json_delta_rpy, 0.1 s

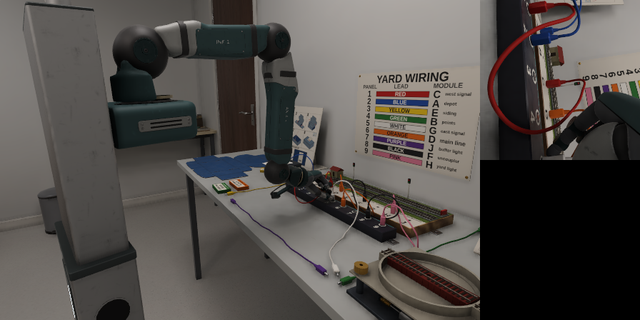R 603 -93 46, 51 -48 -72, 85 40 34, 0, tips 11 40 122, 19 58 126, 7 45 63. Base. Camera -174 -684 417, 56 79 -24, 81 -59 -4

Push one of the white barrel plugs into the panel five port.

{"arm": {"position": {"x": -0.1, "y": -0.3, "z": 1.2}, "thumb": {"thumb_x": -3.1, "thumb_y": -6.5, "thumb_z": 3.0}, "index": {"index_x": -0.5, "index_y": 8.6, "index_z": 4.1}}}
